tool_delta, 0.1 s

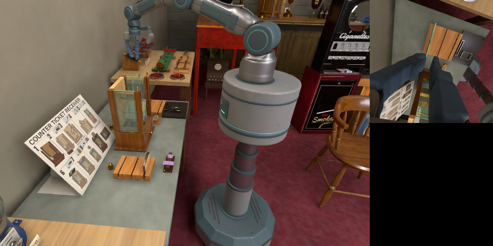R -298 375 1397, -3 100 0, 100 3 -8, 13. Base. Camera 743, 1 52 85, 100 -2 0

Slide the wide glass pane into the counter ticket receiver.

R499501520500500500500 B500500500
